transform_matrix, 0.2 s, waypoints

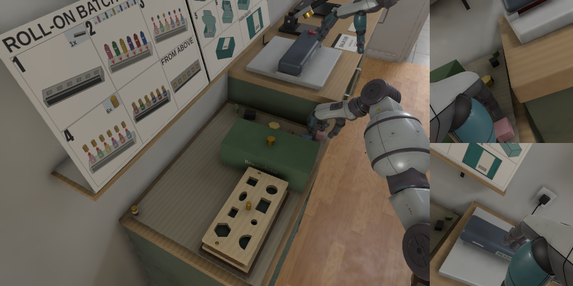R 631 -346 283, 4 0 -100, 100 -2 4, 119, tips 21 -14 152, 30 130 154, 6 130 155. L 562 -163 35, 7 -9 -99, -94 -34 -4, 29, tips 21 -24 153, 22 -93 155, 9 -54 93. Camera 357 695 783, 45 -55 -70, -79 -62 -2
right matrix: 0.015 0.999 0.036 0.631 1.000 -0.015 0.002 -0.346 0.002 0.036 -0.999 0.283; gripper: 0.119; thumb: 0.021 -0.014 0.152; index: 0.030 0.130 0.154; middle: 0.006 0.130 0.155
left matrix: 0.337 -0.939 0.070 0.562 -0.935 -0.343 -0.089 -0.163 0.108 -0.036 -0.994 0.035; gripper: 0.029; thumb: 0.021 -0.024 0.153; index: 0.022 -0.093 0.155; middle: 0.009 -0.054 0.093

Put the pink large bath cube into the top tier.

right matrix: 0.016 1.000 0.026 0.631 1.000 -0.016 0.000 -0.346 0.001 0.026 -1.000 0.283
left matrix: 0.338 -0.939 0.071 0.562 -0.935 -0.343 -0.089 -0.163 0.108 -0.036 -0.993 0.035; gripper: 0.026; thumb: 0.021 -0.027 0.153; index: 0.022 -0.089 0.155; middle: 0.009 -0.054 0.092
